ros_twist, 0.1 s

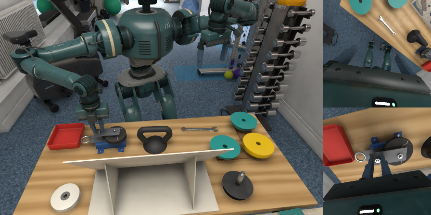R 330 -378 90, 1 0 -100, 36 93 0, 20. L 404 103 311, 0 0 -100, 0 -100 0, 110. Base. Camera 935 -423 655, -68 38 -63, 49 87 0

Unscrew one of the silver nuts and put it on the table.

right_twist: {linear: {x: 0.000, y: 0.000, z: 0.000}, angular: {x: 0.02, y: 0.04, z: -2.06}}
right_gripper: {position: 0.020}
left_twist: {linear: {x: 0.000, y: 0.000, z: 0.000}, angular: {x: 0.00, y: 0.00, z: 0.00}}
left_gripper: {position: 0.110}
cmd_vel: {linear: {x: 0.000, y: 0.000}, angular: {z: 0.00}}
